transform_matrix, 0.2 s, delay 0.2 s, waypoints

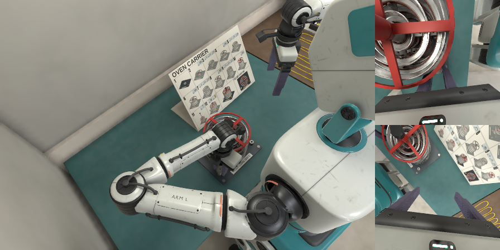R 365 -164 263, 0 0 -100, 78 -62 0, 116. L 277 155 57, 0 0 -100, -98 -20 0, 28. Base. Camera 31 403 895, 49 -27 -83, -58 -81 -8
right matrix: 0.621 0.784 0.003 0.365 0.784 -0.621 0.001 -0.164 0.003 0.002 -1.000 0.263; gripper: 0.116
left matrix: 0.200 -0.980 -0.003 0.277 -0.980 -0.200 0.000 0.155 0.000 0.003 -1.000 0.057; gripper: 0.028
base: 0.000 0.000 0.000

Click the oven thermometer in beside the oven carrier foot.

right matrix: 0.623 0.782 0.004 0.365 0.782 -0.623 0.006 -0.165 0.007 -0.001 -1.000 0.262
left matrix: 0.200 -0.980 0.003 0.277 -0.980 -0.200 -0.004 0.155 0.005 -0.002 -1.000 0.041; gripper: 0.000
base: -0.001 0.000 0.000
